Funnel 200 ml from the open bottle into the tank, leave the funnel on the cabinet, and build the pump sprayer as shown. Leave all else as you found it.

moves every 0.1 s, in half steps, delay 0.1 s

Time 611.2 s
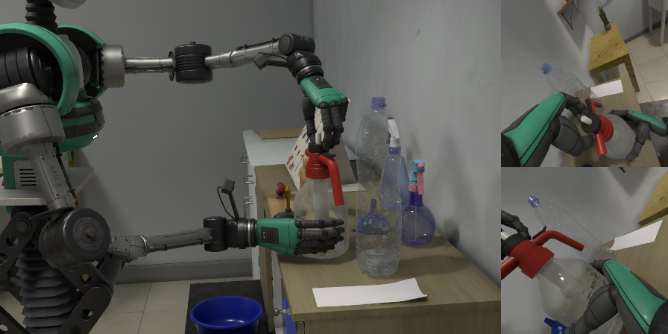C512 R532598578584500554554499416096t515485621i521609622m504608624r487607622l472603603e421583516 L534557579501600500457500590029t515473623i523425625m506434623r490457556l478458551e463518658

L500498500500528500500t500487496i499512498m500500501
L500500502500512500500t504495499i499509498m500498500
Rt498511502i499490503l500499501 Lt504499501i499508499m500497501
Rt498514503i499489504m500496501r500493502 Lt504502501i500507499m500496501
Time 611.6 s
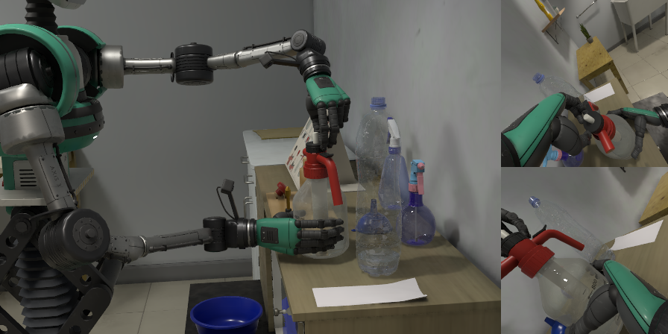C512 R532598578584500555555499416096t515485621i521609621m505608623r487607622l473604602e421584516 L534557579501600499473501596024t512469622i523426625m506435623r490457556l478458551e464519653

Rt499515503i499488504m500495501l500498501 L498500500t503503501i500505499m500495501
Rl500496502 Lt503503500i500504499m500496501l500500501
Rt500514503i499490503m500497501l500498501 Lt503502501i500502500m500497501r500501501
Rt500512502i499491502m500498500r499494501 Lt501500500i500501500m500500501r500500501
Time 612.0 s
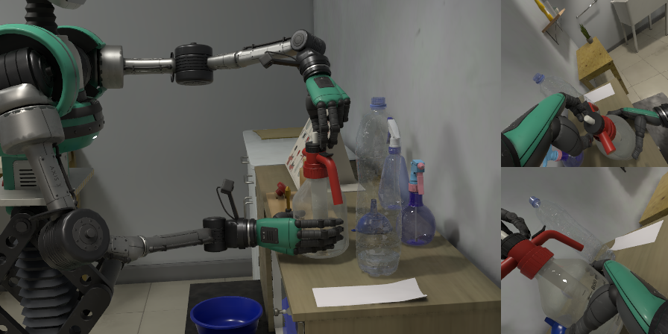C512 R531598578584500555555498416096t515484621i521607622m505607624r488606622l473603603e421584516 L534557579501600499474501596030t513474623i523427625m506430624r490457556l478458551e464519653

Rt499511502i499492502m500499500r499495501 Lt499498500i500499500m500502500r500500499l500500499
Rt499510502i500493502 Lt499499499m500501499r500499499l500500499
Lt499500500i500499500m500499499
Lt501502500i500499500m500497500
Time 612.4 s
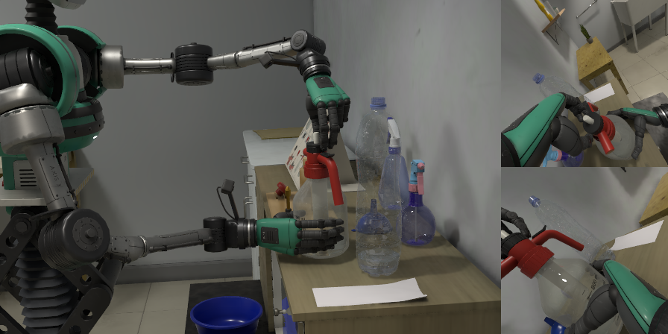C512 R532598578584500555555498416096t516484621i521608622m505607624r487606622l473603603e421583516 L534557579501600499474501596031t512474623i523425626m506431624r490457556l478458551e464519653

Lt501503500i500497500m500496500
Rl499500500 Lt502513501i500491500m500491501r500501502l501502502
Lt502513501i500489500m500490501r500502506l501501503
Li500493500r500502504l501501504
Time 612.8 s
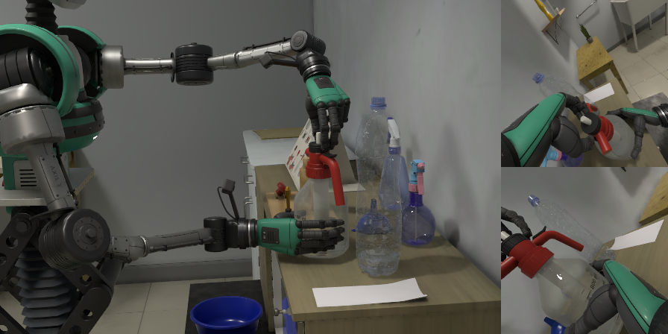C512 R532598578584500555555499416096t516484621i521608622m505607624r487606622l473603603e421583516 L534557579501600500473501596045t513481624i523419626m506424625r490457557l478459552e464519653

Li500500499m500496500r500502506l500501503
Lt501502500i500504500m500498500r500501505l501503504
Lr500501505l501502503
Rt497509501i500493502r500495501 L500498500500492500500r500500502l501501503
